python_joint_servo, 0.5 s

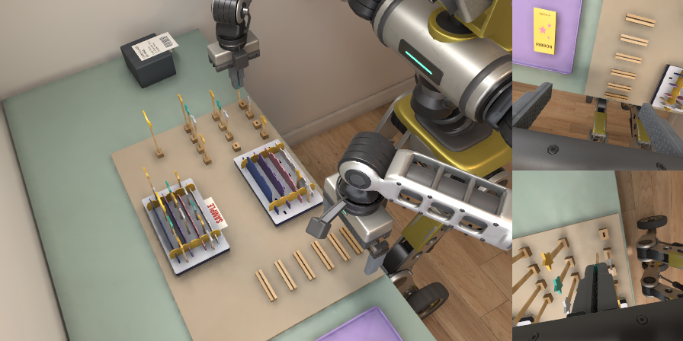R joints 117 76 -116 122 -84 87 -45, 353 -322 124, 0 0 -100, -100 1 0, 3. L joints 118 50 -102 109 -70 93 -124, 404 207 221, 0 0 -100, -2 -100 0, 110. Torso joints 379. Base. Camera 684 481 920, -24 -55 -80, -88 47 -6
right.servo_j([2.050, 1.334, -2.027, 2.128, -1.474, 1.522, -0.792])
right.gripper.move(0.003)
left.servo_j([2.059, 0.879, -1.780, 1.902, -1.227, 1.631, -2.157])
left.gripper.move(0.110)
torso.move(0.379)
base.move(0.000, 0.000, 0.000)

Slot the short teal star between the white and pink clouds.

right.servo_j([2.042, 0.978, -1.964, 2.188, -1.358, 1.425, -0.416])
right.gripper.move(0.000)
left.servo_j([2.058, 0.879, -1.780, 1.902, -1.227, 1.630, -2.157])
